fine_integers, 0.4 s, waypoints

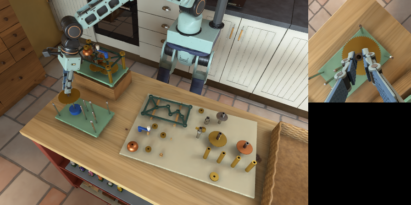R 698 -334 1012, 31 -18 -93, -51 -86 -1, 15. Base. Camera 1118 289 1703, -58 -26 -77, -43 90 1
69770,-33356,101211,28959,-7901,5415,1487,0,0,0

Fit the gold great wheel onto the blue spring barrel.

69820,-33320,98474,28913,-7862,5329,21,-15,24,1
